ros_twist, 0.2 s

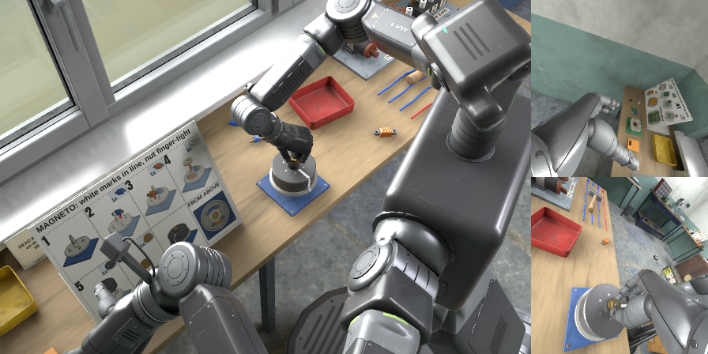R 364 -165 126, 0 0 -100, -76 -66 0, 5, tips 15 33 125, 16 61 125, 7 45 63, -11 42 56, -22 42 51. L 377 480 461, 76 -1 -65, 12 -98 14, 96, tips 15 12 123, 21 -106 124, 4 -106 125, -13 -107 122, -28 -104 102. Base. Camera -7 601 1237, 30 -50 -81, -87 -49 -2

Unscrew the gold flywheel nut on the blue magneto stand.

right_twist: {linear: {x: 0.001, y: 0.000, z: 0.002}, angular: {x: 0.00, y: 0.00, z: 0.05}}
right_gripper: {position: 0.000}
right_thumb: {thumb_x: 0.000, thumb_y: 0.000, thumb_z: 0.000}
right_index: {index_x: 0.000, index_y: 0.000, index_z: 0.000}
right_middle: {middle_x: 0.000, middle_y: 0.000, middle_z: 0.000}
right_ring: {ring_x: 0.000, ring_y: 0.000, ring_z: 0.000}
right_little: {little_x: 0.000, little_y: 0.000, little_z: 0.000}
left_twist: {linear: {x: -0.001, y: -0.001, z: 0.001}, angular: {x: 0.00, y: 0.00, z: 0.00}}
left_gripper: {position: 0.096}
left_thumb: {thumb_x: 0.000, thumb_y: 0.000, thumb_z: 0.000}
left_index: {index_x: 0.000, index_y: 0.000, index_z: 0.000}
left_middle: {middle_x: 0.000, middle_y: 0.000, middle_z: 0.000}
left_ring: {ring_x: 0.000, ring_y: 0.000, ring_z: 0.000}
left_little: {little_x: 0.000, little_y: 0.000, little_z: 0.000}
cmd_vel: {linear: {x: 0.000, y: 0.000}, angular: {z: 0.00}}
